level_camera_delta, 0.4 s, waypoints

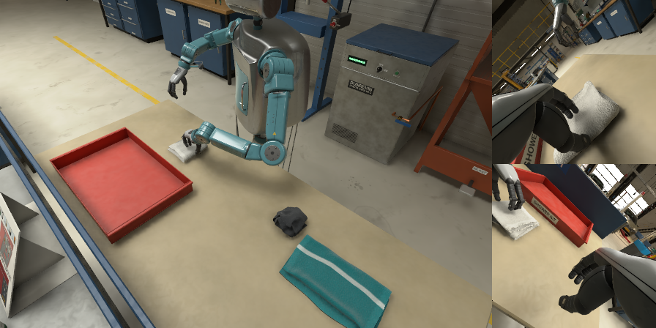R -344 723 1345, 0 100 0, -74 0 -67, 35, tips 15 22 124, 21 72 126, 4 72 125. L -241 818 1016, -15 98 16, 67 22 -71, 44, tips 15 -17 124, 21 -76 125, 4 -76 125. Base. Camera 1675, 0 67 74, 100 -1 0

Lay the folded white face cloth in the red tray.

R500500500500500500501t500500500i500500500m500500500 L498520502503500503487t500488498i500507499m500503499 B500500500
